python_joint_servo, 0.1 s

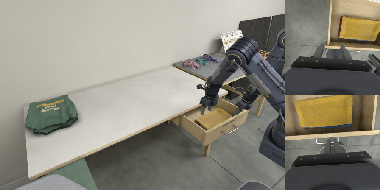R joints -41 60 -22 120 52 -7 -25, 413 -49 850, 30 3 -95, 0 -100 -3, 9. L joints 10 41 12 106 -46 33 36, 485 190 919, 15 -8 -99, -1 -100 8, 54. Torso joints 593. Base. Camera -93 1018 1589, 74 -46 -50, -54 -84 -3
right.servo_j([-0.709, 1.045, -0.381, 2.086, 0.915, -0.126, -0.436])
right.gripper.move(0.009)
left.servo_j([0.176, 0.711, 0.212, 1.855, -0.808, 0.574, 0.632])
left.gripper.move(0.054)
torso.move(0.593)
base.move(0.000, 0.000, 0.000)

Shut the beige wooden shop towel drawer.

right.servo_j([-0.691, 1.137, -0.238, 2.099, 0.912, -0.345, -0.354])
right.gripper.move(0.000)
left.servo_j([0.217, 0.650, 0.206, 1.908, -0.813, 0.552, 0.598])
